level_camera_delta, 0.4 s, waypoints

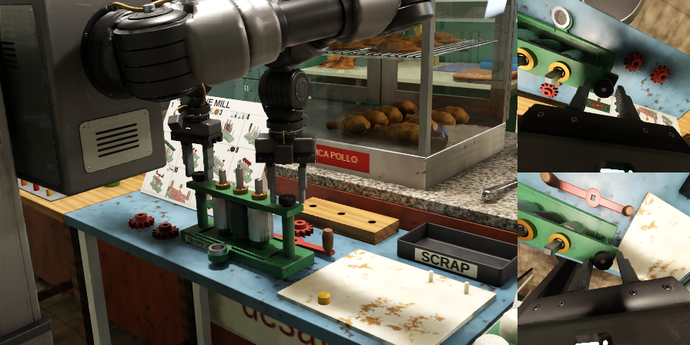R 36 400 1124, 0 100 0, 99 0 -15, 44. L -151 401 1306, 0 100 0, -81 0 59, 45. Base. Camera 557, -1 30 95, 100 5 0

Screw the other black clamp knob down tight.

R500501500500487500499 L500500500500487500498 B500500500
